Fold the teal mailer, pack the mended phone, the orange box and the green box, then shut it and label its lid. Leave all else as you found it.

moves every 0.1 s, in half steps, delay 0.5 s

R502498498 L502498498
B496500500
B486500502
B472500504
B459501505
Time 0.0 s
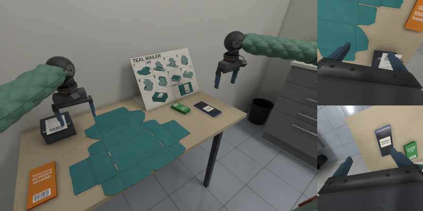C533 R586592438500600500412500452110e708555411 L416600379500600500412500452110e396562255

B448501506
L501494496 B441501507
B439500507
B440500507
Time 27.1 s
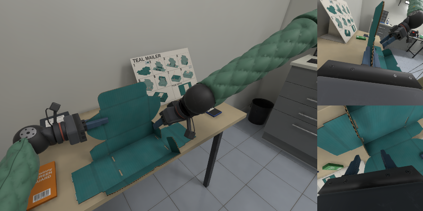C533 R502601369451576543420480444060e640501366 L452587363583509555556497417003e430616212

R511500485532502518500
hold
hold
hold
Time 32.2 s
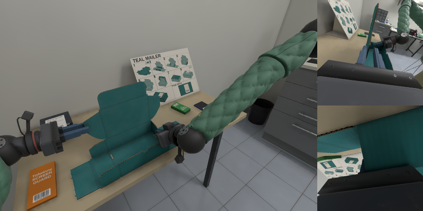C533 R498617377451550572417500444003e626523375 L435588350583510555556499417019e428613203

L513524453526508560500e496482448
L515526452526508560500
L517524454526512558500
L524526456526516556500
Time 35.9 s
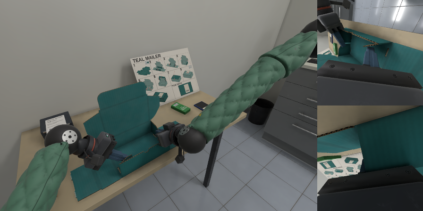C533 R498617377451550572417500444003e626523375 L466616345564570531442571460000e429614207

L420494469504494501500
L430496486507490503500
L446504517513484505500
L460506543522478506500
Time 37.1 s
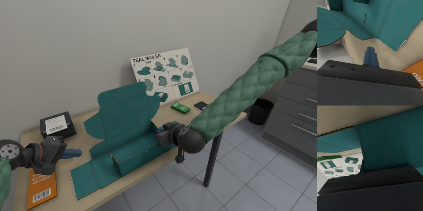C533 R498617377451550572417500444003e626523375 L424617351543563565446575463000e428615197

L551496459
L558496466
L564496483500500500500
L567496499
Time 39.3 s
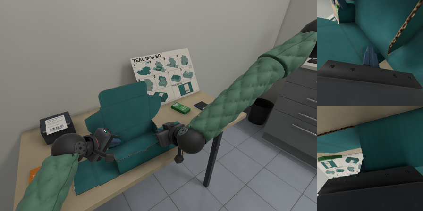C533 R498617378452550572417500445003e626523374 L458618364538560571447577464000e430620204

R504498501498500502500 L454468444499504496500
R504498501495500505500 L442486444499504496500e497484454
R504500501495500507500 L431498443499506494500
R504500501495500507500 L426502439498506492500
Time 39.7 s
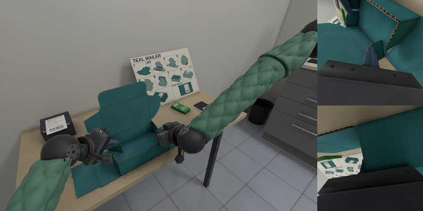C533 R498617377451550572417500444003e626523375 L458609354538560571447577464000e428615194

R504498501493500507500 L422506438500506492500
R505498503493500507500 L422508438501506494500
R505498503493500507500 L427508443499506494500
R504498501495500507500 L430512447499506494500
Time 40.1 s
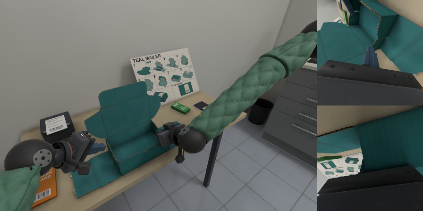C533 R498617378450550571417497444003e628524376 L447604342541559570448578465000e427610182

Re498510502 L444532456499504494500e506502480
L461546467
R502498500498500500500 L482536483500502500500
L495512495
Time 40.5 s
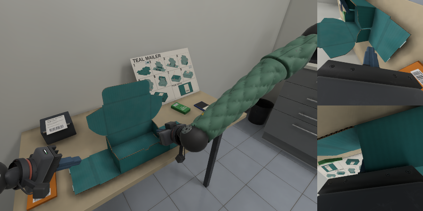C533 R498617378448549569418491444003e631527378 L430606329547556568451581467000e427609171

R504498501
hold
hold
hold
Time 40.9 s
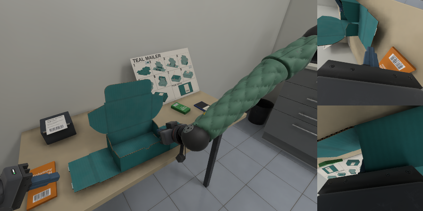C533 R499617378447549569418489444003e632527378 L419614320551555566453582468000e428609166

L509516504
L518534509
L530532516
L537514523
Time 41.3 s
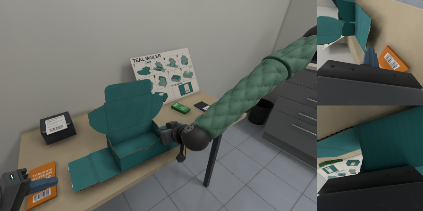C533 R499617378446549569418488444003e632527378 L419615320551555566452582468000e428609166

L542502528
L544492528
L539476523
L535460520500500500540
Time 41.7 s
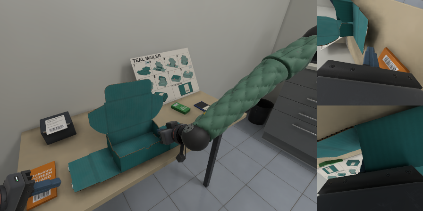C533 R499617378446549569418488444003e632527378 L421620322551555566452582468000e429611166

R500500498503500495500 L535454521498500500540
R497500496506500491500 L544458526496500503540
R495500495508500488500 L549466531495500507540e493494546
R495500495508502488500 L552474534494500511523
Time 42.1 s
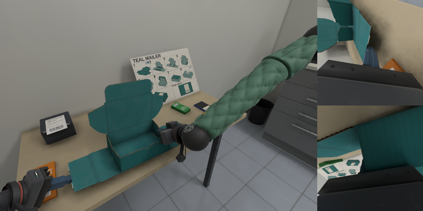C533 R499617378446549568418488444003e632527378 L429620327551555566452582468000e429613171

Re467494488 L554476536494500509500
R499498496502500498500 L556480536497500505500
L558486535
L559496537498500502500
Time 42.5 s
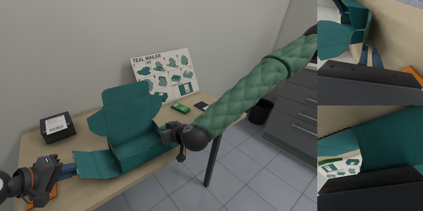C533 R499617378448550570418493444003e630526377 L435613331550557565452581467025e428612175

L551504532497500505500
L542508528498498511500
R502498498 L529508521496496521500
L515508513492492530500
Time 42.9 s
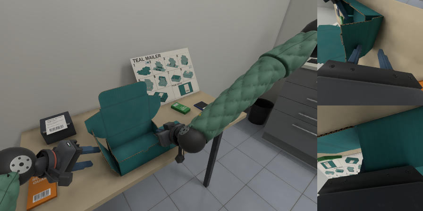C533 R498617378451550572417500444003e626523375 L448608340547562563447577464048e427612186

L506506509489490537500
L502506508489492537500
L502506508489492537500
L500508508489492537500
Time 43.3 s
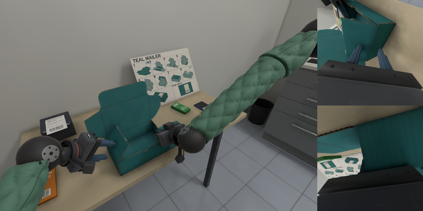C533 R498617378451550572417500444003e627523375 L456609346543565563443573462047e427612193

L499510506491492538500
L499512504491494538500e501488535
L499518504492494540500e500488533
L499518504494494540496
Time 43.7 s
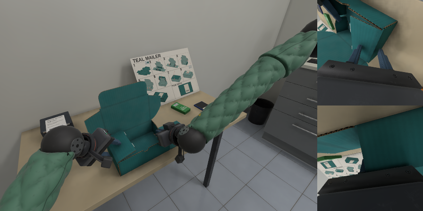C533 R498617378451550572417500444003e626523375 L458611349521578559430554454048e426607199

L496518503496494540500
L492520502495496538494
L487526498499498533500
L485530497501498526460
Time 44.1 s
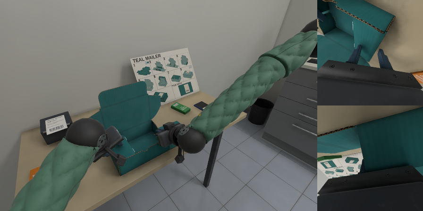C533 R498617378451549572417500444003e626523374 L457612350499583556422534448048e426604204

L489520496501498516460
L493506497499500506477
L502502500
hold
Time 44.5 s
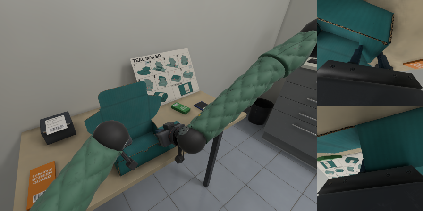C533 R498617378451549572417500444003e626523374 L456617351472580553417507444042e426603209

L500500498500498500500
L500498498
hold
hold
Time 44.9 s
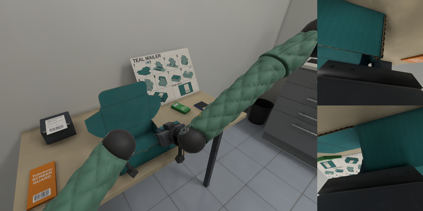C533 R498617378451550572417500444003e626523375 L454620350464577553417500444009e426604207

hold
L500512500
L500526500
L500534500
L500540498
L500540500
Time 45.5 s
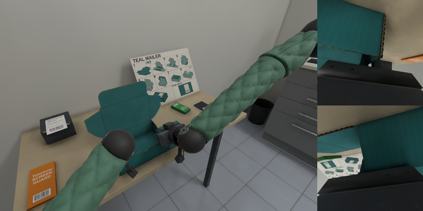C533 R498617378451550572417500444003e626523374 L454620350465577554417500445009e426604207

L500536500
L498538500
L498538502
L498536502e502512502
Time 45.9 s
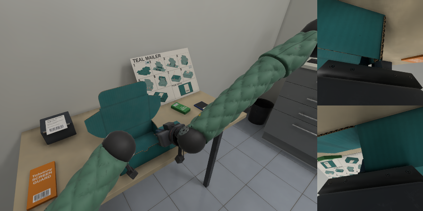C533 R498617378451550572417500444003e626523375 L454621350464576554417500445009e426605206

L498536502
hold
hold
hold
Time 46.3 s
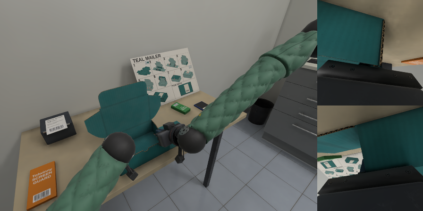C533 R498617378451550572417500444003e625523375 L454623350465577553417500445009e426605207

R502500500500500498513 L498526502
R502494498 L500516500502498502500
R508472490493500495500 L502508500502500502500
R517444484486500491500e527460491 L504500499500500502500
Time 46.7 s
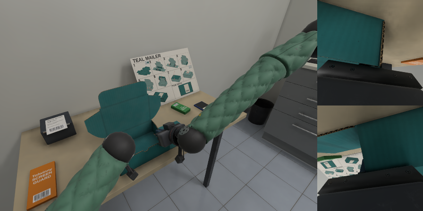C533 R498617378451550572417500444003e626523374 L454623349466578552417500445009e426604207

R525428483482500489500e536448487 L504498499
R528434486477498488500e541456490 L504498499502500500500
R536454505469498486500e555474499 L504498499504500497500
R539470523458498486500e563494510 L502498500505500495500
R546482534452498485500 L500498500505500495500
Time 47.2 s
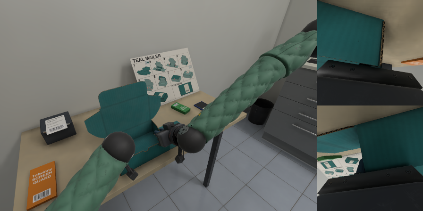C533 R498614377453553570417500444016e629519373 L454623349466578552417500445009e426604207

R548486537449496488500 L500498498505500493500
R548492537451492498500 L502498498505500493500
R549496539453492508500e587574537 L502498498507500493500
R553502542453492520500e599592537 L502496500507500494500
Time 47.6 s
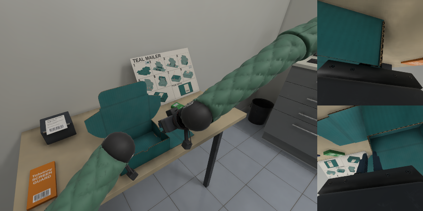C533 R505603376458570558418497443016e642511372 L454623349467578553416502445009e426604206

R553504540457492527500 L500496500507500494500
R555510540458494533500
R553514538460494535500
R550528537464496536500e587628515
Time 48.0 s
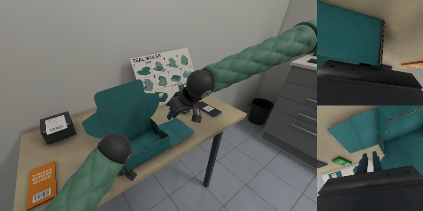C533 R514600384460587528420481444016e661519378 L454623349471578555417508445009e426605203

R548540533467496537500e577626507
R545552530471498537500e569630500
R542558526476500533500e553622497
R528542517486500521500e530578496
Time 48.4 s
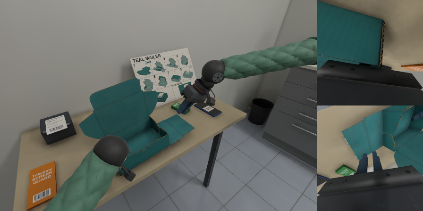C533 R525602392442582498429449451016e684542383 L454623349473577558417512445009e426605202

Re502530502
hold
hold
R501504496500500500500
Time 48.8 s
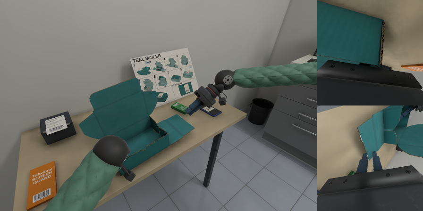C533 R534611399424561480447423465016e701566383 L454623349473577558417512445009e426605202

hold
hold
hold
R500496498
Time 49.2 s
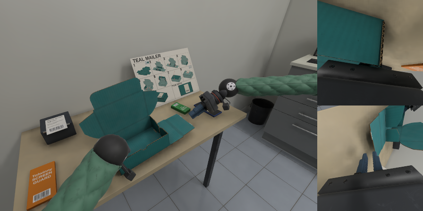C533 R537614401420556477452418468016e703569383 L454622349473577558417512445009e426604202

R497496496
hold
hold
hold
R498518492500502500484
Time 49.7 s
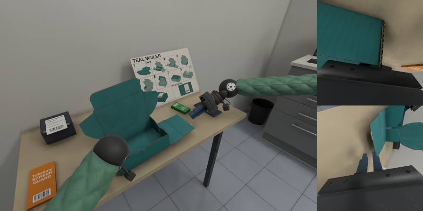C533 R537615401420556477452418468016e703569383 L454623349473577557417512445009e426605202

R491536486
R478534480500502500500
R467516476
R461502469e456494513 Le501504506
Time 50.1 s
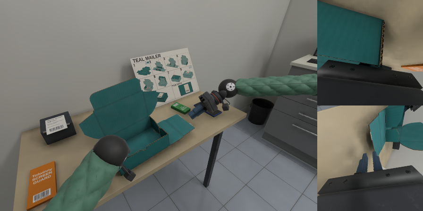C533 R536614400420556477452418468016e702569383 L454623349473577557417512445009e426605202

R459492470e454488513
R464474475 Le504508507
R469462478500500500540e461480508 L502498498500500502500
R469460476500500500540 L506500499497500505500e502514520
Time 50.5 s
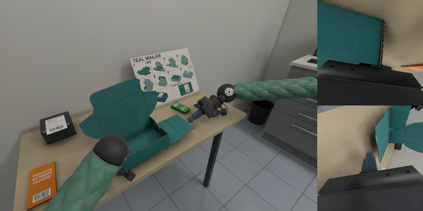C533 R533620398420556478452418468000e699571384 L454623349473577557417512445009e426605202

R460456471502500498540 L507498505496502509500e502498522
R452464465507500493535 L509498504496502511500
R450478463508500488500 L506498501496500509500
R445476462506500491500 L504498501498500509500
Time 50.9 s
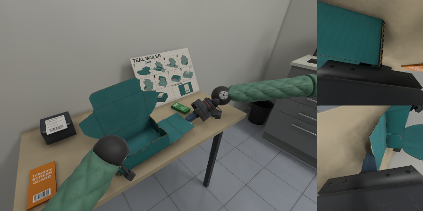C533 R525618392420556478452418468000e692567385 L453623349473577557417512445009e426605202

R445480462505500495500
R447488462
R447496462
R453504469503502495500
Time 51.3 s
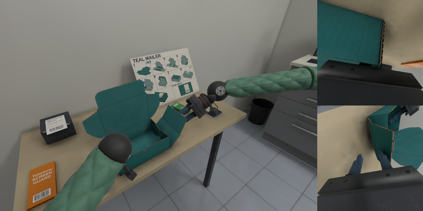C533 R517611387422559480449421467048e682555386 L454623349467578553417503445009e426603205

R460510473509504492500e427460494
R472508481518506486500e427428484
R484508491525506481500e423404473
R492506502528508476500
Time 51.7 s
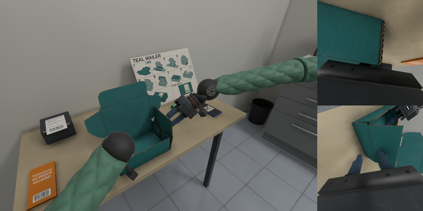C533 R506608380424562481447423465048e672549387 L454623349466578552416500445009e426603206

R495506505530510476500
R497506505530510476500e421430463
R497506505532508475500e432464475
R499508504532508477500
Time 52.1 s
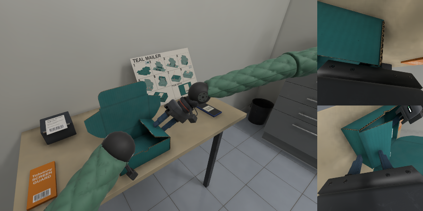C533 R497610375428568489440431460048e657532383 L454623349466578552417500445009e426603206

R499512506532508479500e433488481
R499510504534506479500e436502488
R500514502534506479496
R503514505535504481500e431496479
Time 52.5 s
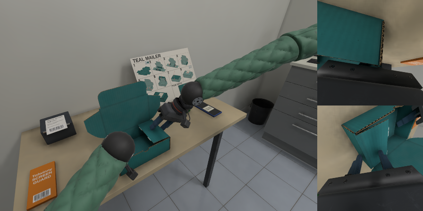C533 R495611375441580509427451452048e643515375 L454623349466578552417500444009e426603207

R504518507533504483494e442520493
R508528511530504488500e451532502
R511532514525502491460
R510522510515500495460
